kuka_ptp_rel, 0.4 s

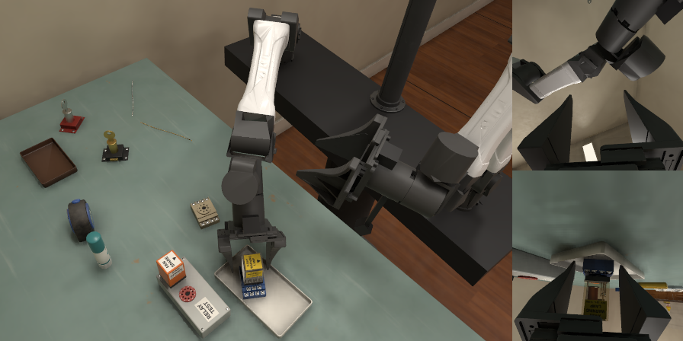R joints 44 62 55 20 79 -12, 499 155 20, 34 60 -72, -87 50 0, 64. L joints -3 -5 154 -78 24 17, 377 153 243, 42 -90 13, 91 42 -1, 75. Camera 746 462 757, -41 -51 -76, -80 60 4

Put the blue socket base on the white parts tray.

R: PTP_REL {A1 -1.18, A2 -15.39, A3 12.47, A4 1.73, A5 -0.55, A6 -0.61}
R: GRIP(75.0)
